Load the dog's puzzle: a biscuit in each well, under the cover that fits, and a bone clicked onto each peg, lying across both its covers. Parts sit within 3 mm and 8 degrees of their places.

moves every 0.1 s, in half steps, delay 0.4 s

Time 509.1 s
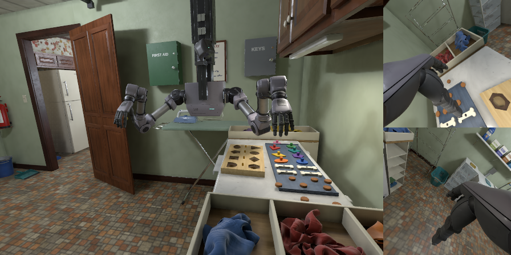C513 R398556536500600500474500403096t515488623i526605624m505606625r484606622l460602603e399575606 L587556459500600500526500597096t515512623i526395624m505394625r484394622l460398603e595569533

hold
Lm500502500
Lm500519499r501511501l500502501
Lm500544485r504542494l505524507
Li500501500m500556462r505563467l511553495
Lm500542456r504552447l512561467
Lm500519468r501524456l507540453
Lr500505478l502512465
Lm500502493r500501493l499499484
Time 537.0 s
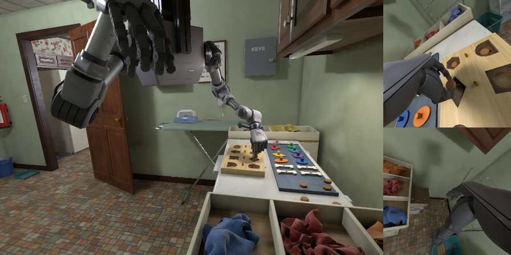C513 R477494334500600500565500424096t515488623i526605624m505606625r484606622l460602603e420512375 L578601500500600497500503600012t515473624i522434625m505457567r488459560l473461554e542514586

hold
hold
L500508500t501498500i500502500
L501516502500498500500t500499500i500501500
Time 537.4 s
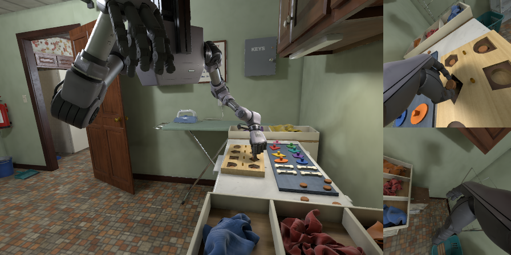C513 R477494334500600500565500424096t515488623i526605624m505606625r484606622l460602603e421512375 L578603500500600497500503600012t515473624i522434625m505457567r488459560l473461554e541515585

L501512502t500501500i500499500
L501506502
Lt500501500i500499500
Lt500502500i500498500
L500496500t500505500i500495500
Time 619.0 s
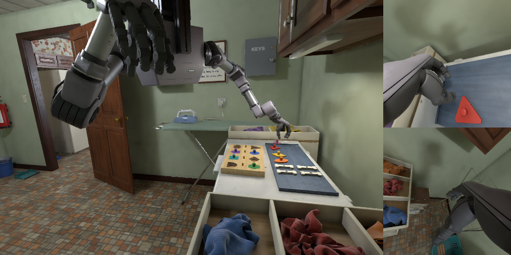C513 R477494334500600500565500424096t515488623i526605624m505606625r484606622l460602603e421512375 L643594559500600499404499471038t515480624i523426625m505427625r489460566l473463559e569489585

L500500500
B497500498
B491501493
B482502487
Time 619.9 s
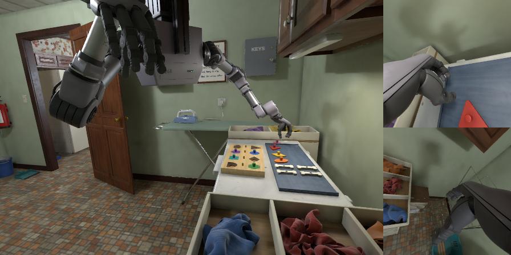C513 R470494339500600500563500422096t515488623i526605624m505606625r484606622l460602603e412512383 L643594559500600500404500472038t515480624i523426625m505427625r489460566l473463559e568491588

B441506456
B437506453
B433507450
B431507448
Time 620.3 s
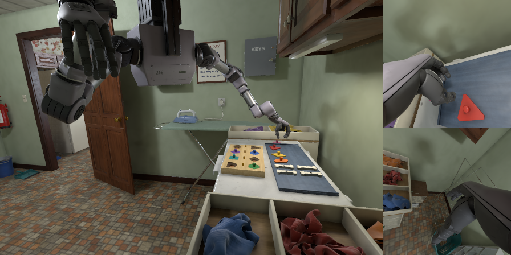C513 R443494356500600500554500416096t515488623i526605624m505606625r484606622l460602603e389512408 L638594558500600500402500482038t515480624i523426625m505427625r489460566l473463559e566491594

B432507448
B433507449
B433507450
B437506453
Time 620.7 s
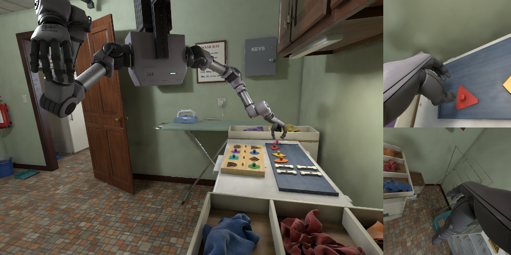C513 R408494386500600500541500409096t515488623i526605624m505606625r484606622l460602603e362512446 L631594557500600500400500497038t515480624i523426625m505427625r489460566l473463559e565491603

B439506454
B445505459
B450505463
B458504468
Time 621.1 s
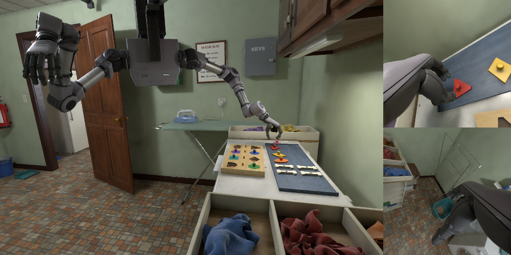C513 R377494422500600500527500404096t515488623i526605624m505606625r484606622l460602603e340512488 L623594556500600500401500513038t515480624i523426625m505427625r489460566l473463559e566491612

B465503473
B473502479
B481501486
B490501493
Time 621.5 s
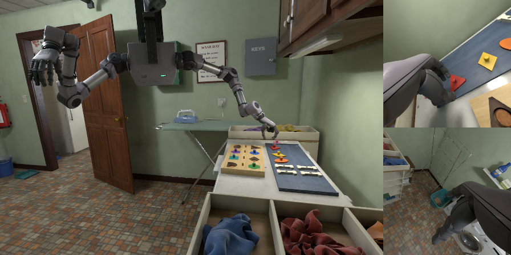C513 R356494454500600500515500401096t515488623i526605624m505606625r484606622l460602603e329512522 L617594557500600500403500525038t515480624i523426625m505427625r489460566l473463559e567491619

hold
hold
hold
hold
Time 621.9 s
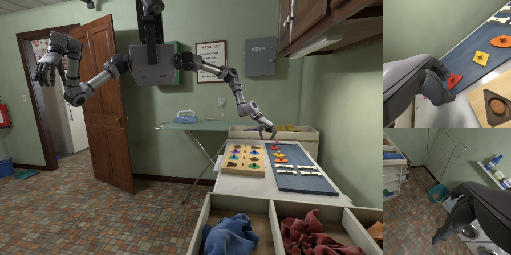C513 R348494470500600500509500400096t515488623i526605624m505606625r484606622l460602603e325512536 L614594558500600500405500530038t515480624i523426625m505427625r489460566l473463559e568491622

hold
L511506498500496500500
L526514495500492500500
L539522491500488500500
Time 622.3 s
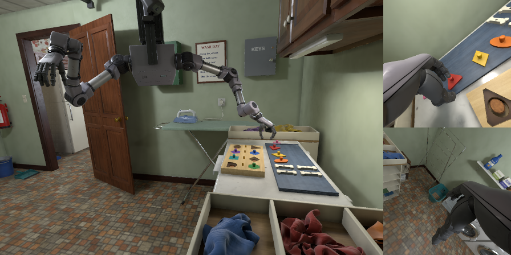C513 R348494470500600500509500400096t515488623i526605624m505606625r484606622l460602603e325512536 L614594557500600500405500530038t515480624i523426625m505427625r489460566l473463559e568491622

L548528490500484500500
L541526490500486500500
L529518493502490499500
L518512498501494497500
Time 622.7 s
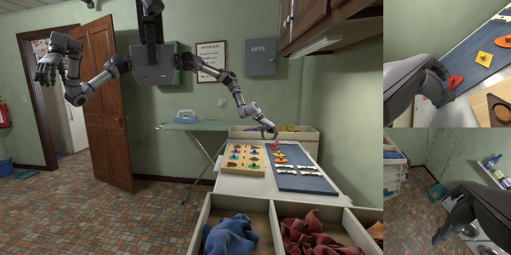C513 R348494470500600500509500400096t515488623i526605624m505606625r484606622l460602603e325512536 L620596556500600500403500525038t515480624i523426625m505427625r489460566l473463559e563501622

L504510499
L500506500
hold
hold
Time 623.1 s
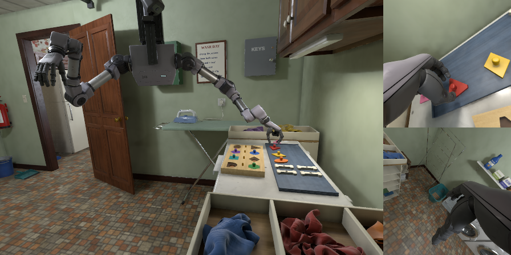C513 R348494470500600500509500400096t515488623i526605624m505606625r484606622l460602603e326512536 L626601555500600500402500517038t515480624i523426625m505427625r489460566l473463559e558513617

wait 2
L500504500t500499500m500501500
L500510500t500496500i500503500m500505500
L500516500t500492500i499507500m500508500
L501520502t500490500i499510500m500511500
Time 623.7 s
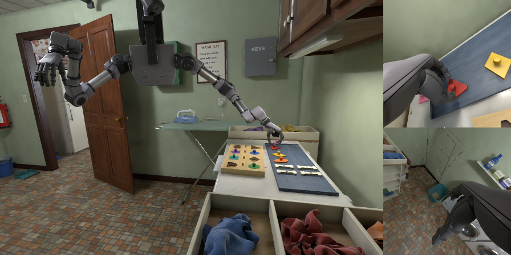C513 R348494470500600500509500400096t515488623i526605624m505606625r484606622l460602603e325512536 L626602555500600500401500517038t515480624i523426625m505427625r489460566l473463559e558514616

L498520501t500490500i499510500m500511500
L499514498t500491500i499509500m500505500
L500508500t500498500i500503500m500504500
Lt500497500i500504500m500502500
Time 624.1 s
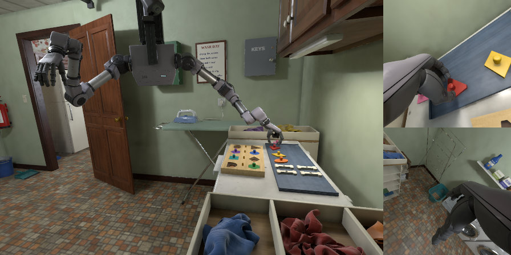C513 R348494470500600500509500400096t515488623i526605624m505606625r484606622l460602603e325512536 L627604555500600500402500517028t515474624i522431625m505432625r489460566l473463559e555517615

L501502502t500496499i500501500m500503499
Lt501485495i500506498m500507497r500500497l500500498
L500500500t503476490i499511496m500511494
Lt503475489i499512495m500512494r500500497l500500497
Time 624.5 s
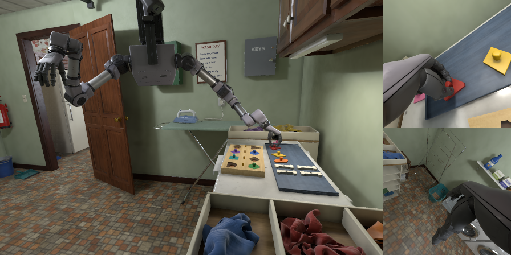C513 R348494470500600500509500400096t515488623i526605624m505606625r484606622l460602603e325512536 L626607555500600500402500517011t515467624i522440625m505441625r489460566l473463559e554519614

Lt503476490i499513495m500513494r500500497
L500498500r500500497l500500498
L500482500l500500498
L497462499i499513495r500500497l500500498
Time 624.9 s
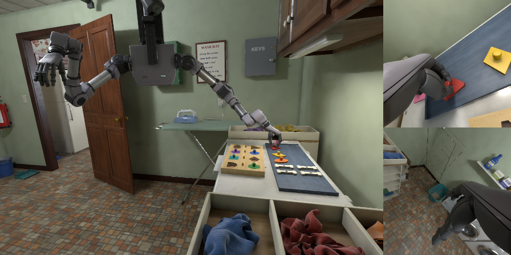C513 R348494470500600500509500400096t515488623i526605624m505606625r484606622l460602603e325512536 L626607555500600500402500517007t515463623i522441625m505442625r489460563l473463557e554520614

L477440494503506498500
L446432487506512494500r500499497l500499498
L412452479508518490500
L387480474509524489500
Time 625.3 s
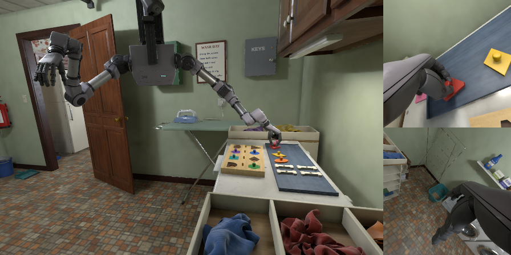C513 R348494470500600500509500400096t515488623i526605624m505606625r484606622l460602603e325512536 L626603555501600500401501517007t515464623i522441625m505443625r489460560l473463555e557515616

L383500474511524491500r500499499l500499498
L396508477511522491500
L423520481509516492500
L455526489505510497500
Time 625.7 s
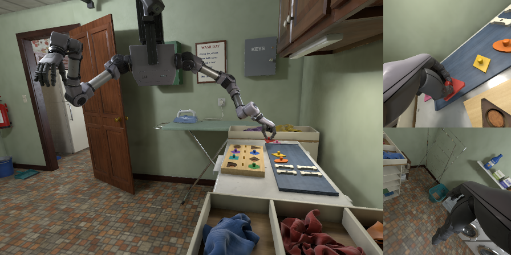C513 R348494470500600500509500400096t515488623i526605624m505606625r484606622l460602603e325512536 L609593551508600505405506530007t515464623i522441625m505443625r488459557l473462553e562503624

L480522494502506499500t503477490r500499499l500499500
L494514499
hold
L503502501
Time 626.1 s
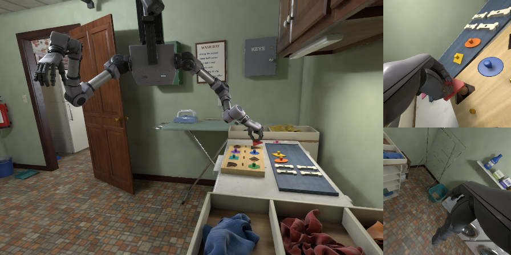C513 R348494470500600500509500400096t515488623i526605624m505606625r484606622l460602603e325512536 L592596547515598510410510542007t515464624i522441625m505443625r488458556l472461551e549518628

hold
hold
hold
L500504500500502500500
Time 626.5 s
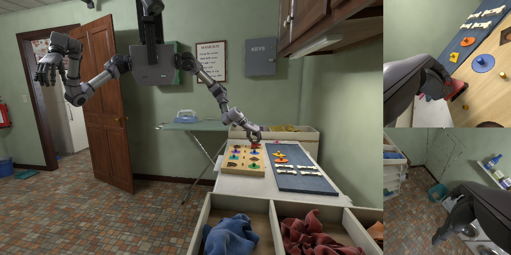C513 R348494470500600500509500400096t515488623i526605624m505606625r484606622l460602603e325512536 L591598547516598510410510543006t515463623i522441625m505443625r488457556l472460551e547520628

L498508501502506499500
L498510501
L500510500
L499508498
L499504498
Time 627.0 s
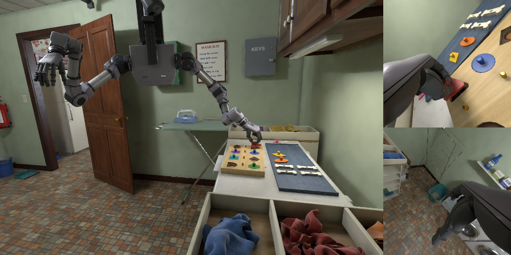C513 R348494470500600500509500400096t515488623i526605624m505606625r484606622l460602603e325512536 L591599547516598510411510545006t515463623i522441625m505443625r488457556l472460551e547521628

L496502493498500501500
L493502493496500505500
L496504498492500510500
L501506502489500512500
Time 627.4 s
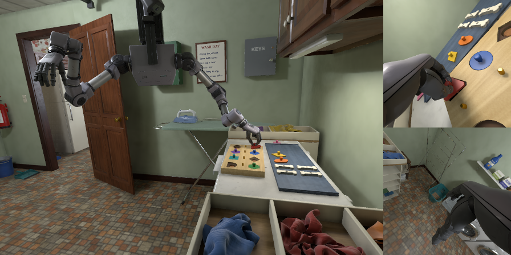C513 R348494470500600500509500400096t515488623i526605624m505606625r484606622l460602603e325512536 L591601547516598510412510546006t515463623i522441625m505443625r488457556l472460551e545523627

L502508503487500513500
L503508505489500512500
L505508504491500508500
L504508502494500506500
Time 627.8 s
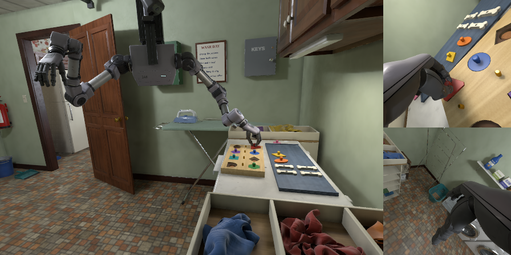C513 R348494470500600500509500400096t515488623i526605624m505606625r484606622l460602603e325512536 L591602547510599505411507545006t515463623i522441625m505442625r488457556l472460551e547520628

L502504503
hold
Lt502478491m500512494
hold
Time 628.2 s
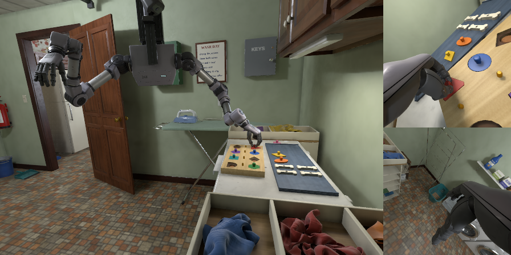C513 R348494470500600500509500400096t515488623i526605624m505606625r484606622l460602603e325512536 L591603547503600498411504545006t515463623i522441625m505442625r488457556l472460551e549517629

L500502500t501483494i499510497m500509496
Lt500494498i500503499m500503499
L500504500t501500500i500499500m500499500
Lt500500499
Lt500500499i500499500m500499500
L500500500t500500499i500499500m500499500
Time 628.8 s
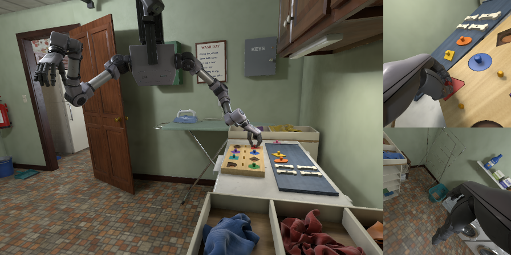C513 R348494470500600500509500400096t515488623i526605624m505606625r484606622l460602603e325512536 L591603547503600498411503545007t515464624i522441625m505442625r488457556l472460551e550517629

L500498500t500502500i500497500m500497500
L500494500t500507501i501493500m500492500r500501503l500501502
L499490498t500512501i501489500m500488500r500501505l500501504
L502478499t500512501i501489500m500489500r500501505l500501504
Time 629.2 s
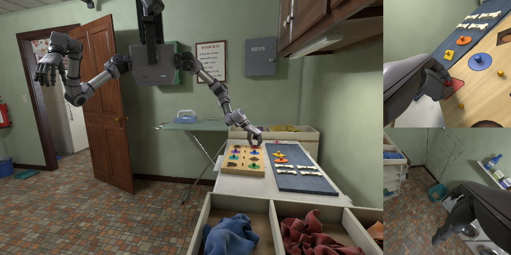C513 R348494470500600500509500400096t515488623i526605624m505606625r484606622l460602603e325512536 L591604547503600498411503545011t515466623i522439625m505440625r488457556l472460551e549517629

L506470494500502500500i501494500r500501505l500501505
L517470467500512500500r500501505l500501504
L529478438503522501500r500501505l500501504
L544486411503532501500r500501503
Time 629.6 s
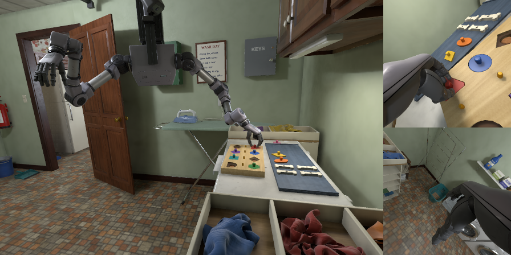C513 R348494470500600500509500400096t515488623i526605624m505606625r484606622l460602603e325512536 L591601547503600498411503545032t515476624i523429625m505429625r488458560l473461555e552514629

L553496398501538502500
L555500394501540502500
L557500393501538502500
L553504398501536502500
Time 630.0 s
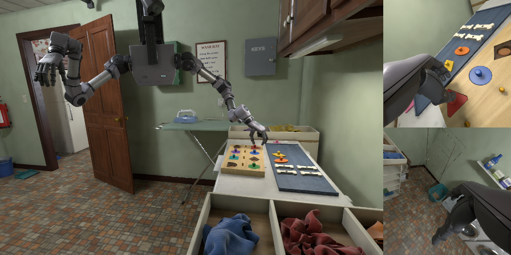C513 R348494470500600500509500400096t515488623i526605624m505606625r484606622l460602603e325512536 L598596535502600499419502558038t515480624i523426625m505427625r489460566l473462559e556514622

L545510408500534500500
L531518434500524500500
L519524459500514500500
L507522486502508499500
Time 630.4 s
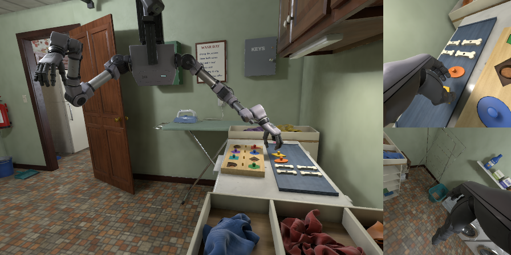C513 R348494470500600500509500400096t515488623i526605624m505606625r484606622l460602603e326512536 L610597512500600500439500579038t515480624i523426625m505427625r489460566l473462560e553524597

L501514497
L501508502
hold
hold
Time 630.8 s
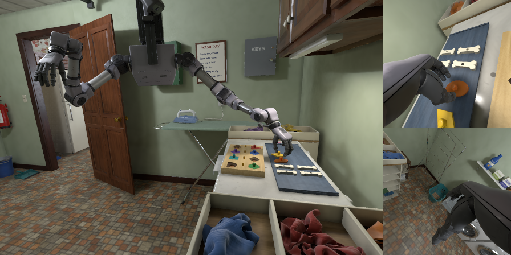C513 R348494470500600500509500400096t515488623i526605624m505606625r484606622l460602603e326512536 L614601502499600500450500586038t515480624i523426625m505427625r489460566l473462560e550525578

hold
hold
L500506500t500498500i500501500m500501500
L499512498t500495500i500504500m500505500
L499516498499500498500t500492500i499508500m500508500
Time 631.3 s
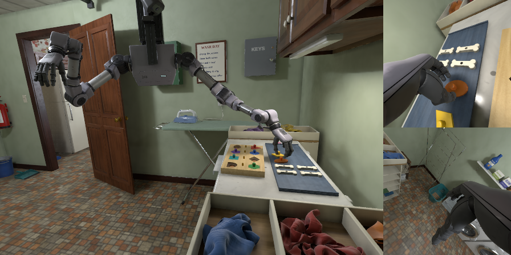C513 R348494470500600500509500400096t515488623i526605624m505606625r484606622l460602603e325512536 L614602502500600500450500587038t515480624i523426625m505427625r489460566l473462560e549525577

L500518500t500490500i499510500m500511500
L499518503t500489500i499511500m500511500
L500514500t500498500i500501500m500501500
Lt501489497i500505499m500505498r500500498l500500498
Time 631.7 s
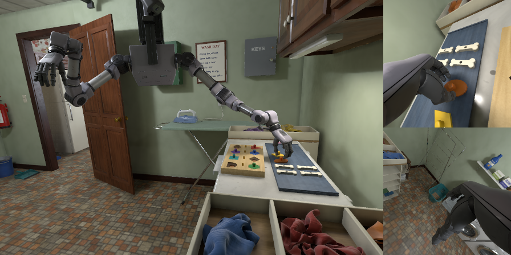C513 R348494470500600500509500400096t515488623i526605624m505606625r484606622l460602603e325512536 L614604502500600500450500587030t515475624i523430625m505431625r489460566l473462560e548526575

L499504498t499500500i500502500m500502500r500500501l500501500
Lt500498500i500504500m500504500r500500501l500500501
Lt500498500i500501500m500501500r500500501l500500501
Lt502485495i500505498m500504497r500500497l500499498
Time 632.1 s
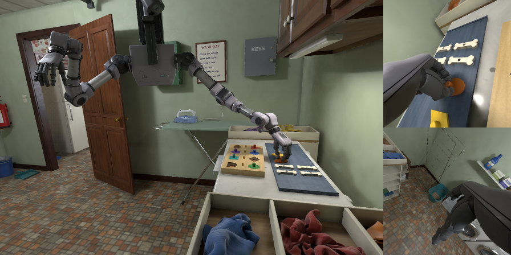C513 R348494470500600500509500400096t515488623i526605624m505606625r484606622l460602603e325512536 L614607502500600500450500587014t515467624i522437625m505438625r489460565l473462559e547526573

Lt503476490i499510496m500509495
Lt503476489i499511496m500510495r500500497
L500498500t503476490i499513495m500512495r500500497l500500498
L501482502r500500497l500500498
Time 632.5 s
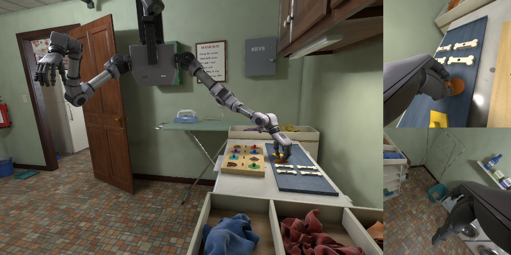C513 R348494470500600500509500400096t515488623i526605624m505606625r484606622l460602603e325512536 L614607502500600500450500587009t515465624i522440625m505441625r489460565l473462559e547526572

L499464503500498500500l500500498
L488444518502490499500r500500497l500500498
L472434533504480499500
L449454553504468499500r500499497l500499498
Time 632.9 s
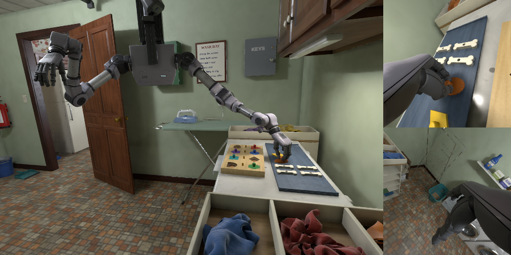C513 R348494470500600500509500400096t515488623i526605624m505606625r484606622l460602603e325512536 L614606502500600500450500587006t516462623i522440625m505441624r489460561l473462556e548526574

L431474567505456497500
L423494579506450494500
L421498583506446494500r500499499l500499498
L418500587506444494500
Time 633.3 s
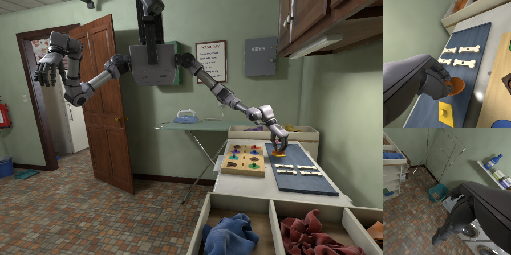C513 R348494470500600500509500400096t515488623i526605624m505606625r484606622l460602603e325512536 L608593509502600503437499578006t516462623i522440625m505441624r489460558l473462554e552525596

L417502588504444492500
L418502587506446491500r500499499l500499499
L418502587506446491500
L422506582506448491500
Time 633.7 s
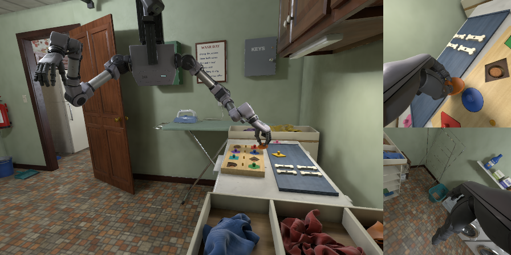C513 R348494470500600500509500400096t515488623i526605624m505606625r484606622l460602603e325512536 L591592527505600508412500547006t516462623i522440625m505441624r488458557l472460552e548526614

L430512575506452491500
L449520553504466495500
L467526534503478498500
L485524517503488498500
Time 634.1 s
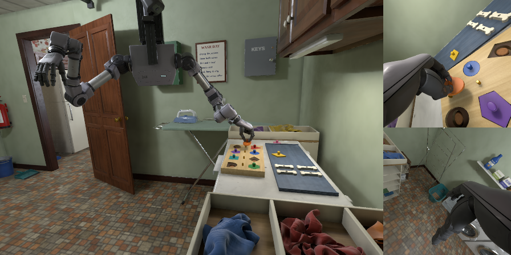C513 R348494470500600500509500400096t515488623i526605624m505606625r484606622l460602603e325512536 L573593547508599513401507509006t516462623i522440625m505441624r488457556l472460551e533534623

L494518506
hold
L500504500
hold
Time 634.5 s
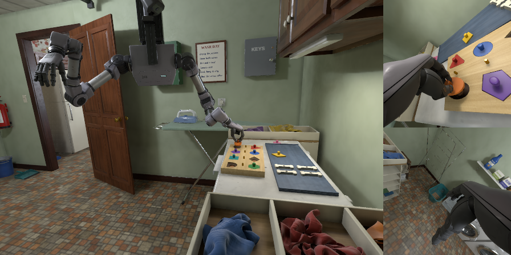C513 R348494470500600500509500400096t515488623i526605624m505606625r484606622l460602603e325512536 L565597555509598516401510490006t516462623i522440625m505441624r488457556l472460551e522539625

hold
hold
L499504498500506500500
L497506499500512500500
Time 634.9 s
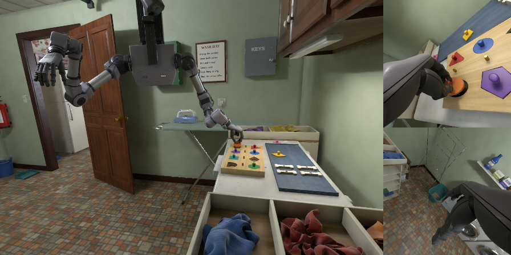C513 R348494470500600500509500400096t515488623i526605624m505606625r484606622l460602603e325512536 L565598555508598517401510490006t516462623i522440625m505441624r488457556l472460551e521540625

L498508501
L500510500
L499508498
L499506498
L498502494
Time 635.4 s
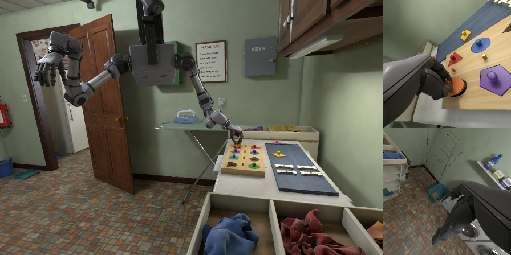C513 R348494470500600500509500400096t515488623i526605624m505606625r484606622l460602603e325512536 L565599555509598516401510495006t516462623i522440625m505441624r488457556l472460551e520539626

L498502489497500502500
L498504494489500505500
L500506500482502505500
L499508503482502505500
